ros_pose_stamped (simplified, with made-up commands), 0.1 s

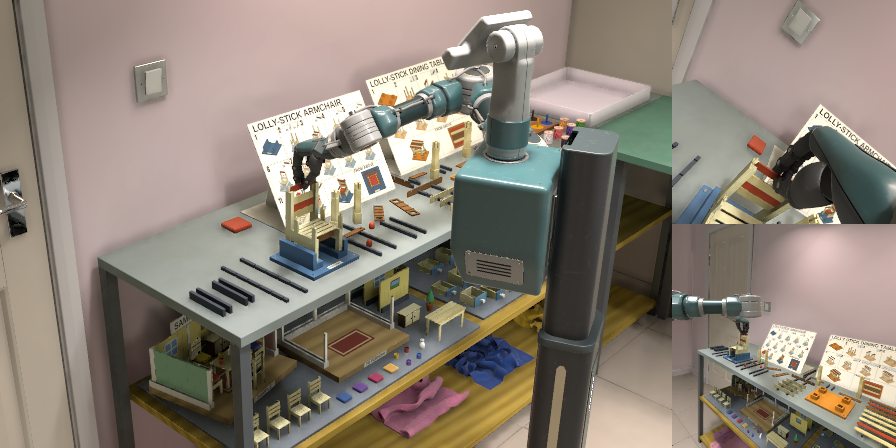R 551 -233 182, 27 -9 -96, 90 -34 28, 0, tips 15 41 124, 23 53 126, 6 53 125, -10 43 56, -22 42 51. Base. Camera -282 1581 1037, 35 -83 -43, -92 -39 1
pose: {position: {x: 0.5510, y: -0.2334, z: 0.1825}, orientation: {x: 0.815, y: 0.562, z: 0.086, w: 0.114}}
gripper: {position: 0.0000}
thumb: {thumb_x: 0.0150, thumb_y: 0.0411, thumb_z: 0.1241}
index: {index_x: 0.0228, index_y: 0.0531, index_z: 0.1258}
middle: {middle_x: 0.0060, middle_y: 0.0534, middle_z: 0.1250}
ring: {ring_x: -0.0104, ring_y: 0.0427, ring_z: 0.0560}
little: {little_x: -0.0222, little_y: 0.0420, little_z: 0.0509}
base: {forward: 0.0000, left: 0.0000, turn_left: 0.000}

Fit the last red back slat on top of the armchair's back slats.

pose: {position: {x: 0.5500, y: -0.2300, z: 0.1828}, orientation: {x: 0.815, y: 0.563, z: 0.082, w: 0.113}}
thumb: {thumb_x: 0.0163, thumb_y: 0.0546, thumb_z: 0.1190}
index: {index_x: 0.0211, index_y: 0.0442, index_z: 0.1224}
middle: {middle_x: 0.0058, middle_y: 0.0477, middle_z: 0.1221}
ring: {ring_x: -0.0105, ring_y: 0.0430, ring_z: 0.0559}
little: {little_x: -0.0217, little_y: 0.0416, little_z: 0.0512}
base: {forward: 0.0000, left: -0.0001, turn_left: 0.000}
